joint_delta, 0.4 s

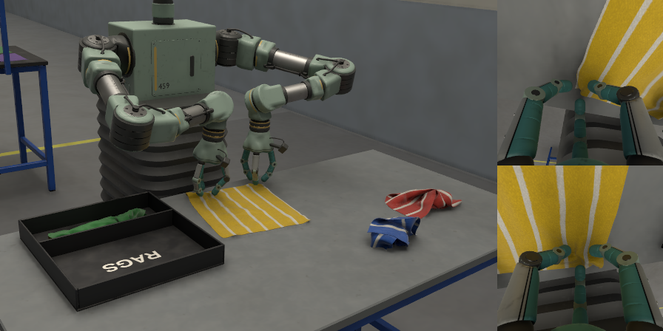R joints 74 15 -94 123 -142 117 17, 315 -27 31, -7 -8 -99, -61 -79 11, 32, tips 0 -24 147, 21 12 147, -21 12 147. L joints 81 40 -106 139 -141 98 26, 309 157 27, 0 0 -100, 70 -71 0, 28, tips 0 22 147, 19 -11 147, -19 -11 146. Torso joints 396. Base. Camera 1593 -843 655, -75 57 -34, 59 81 4

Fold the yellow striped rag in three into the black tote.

R499503499507499501503502t500499500i501500500m500500500 L499503499504498500501501t500500500i500500500m500500500 B500500500
